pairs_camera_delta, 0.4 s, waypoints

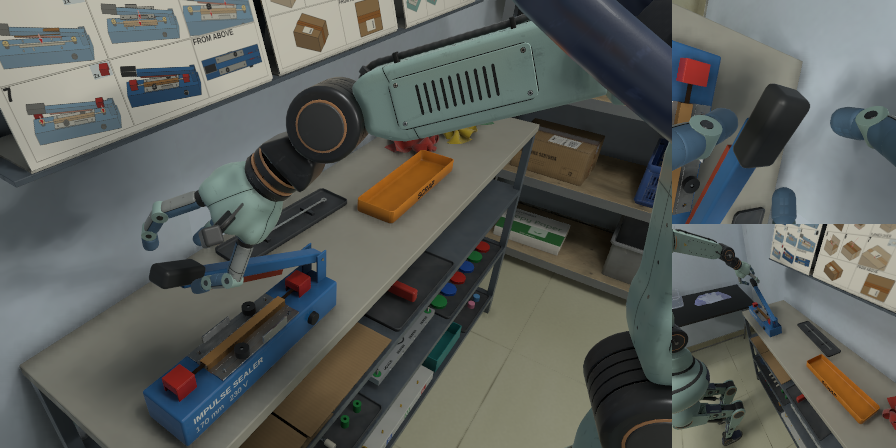R -180 35 603, -70 55 46, -48 -83 26, 68, tips 0 -42 146, 36 21 147, -36 21 147. Base. Camera 1489, 1 -82 -57

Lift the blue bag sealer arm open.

position x=-16 y=+15 z=+10 rotation rx=-0.3 ry=-0.3 rz=+0.5 grip=-1 thumb thumb_x=+0 thumb_y=+0 thumb_z=+1 index index_x=+0 index_y=+0 index_z=+0 middle middle_x=+0 middle_y=+0 middle_z=+0 | base forward=+0 left=+0 turn_left=+0.0
